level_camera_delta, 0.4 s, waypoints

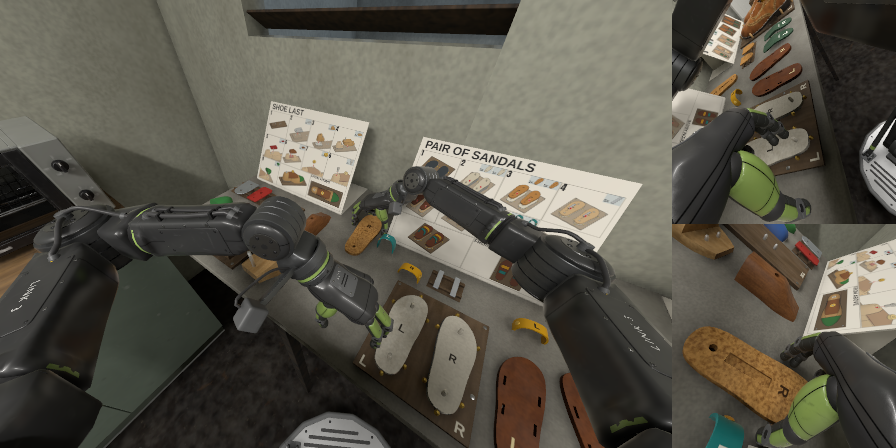R 104 479 510, -1 100 1, -84 -2 54, 82, tips 15 -2 124, 24 96 126, 6 95 125, -10 40 66, -21 39 59. L 22 390 159, 2 100 -1, -96 2 29, 75, tips 15 -2 124, 24 -92 126, 6 -92 125, -10 -41 66, -21 -39 60. Base. Head 4 42. Camera 1398, 0 68 74, 100 0 0

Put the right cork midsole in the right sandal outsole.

R499504500500500500470t500510500i500494500m500492500r500500501l500500500 L500500500500500500499t500500500i500500500r500500499l500500500 B500500500
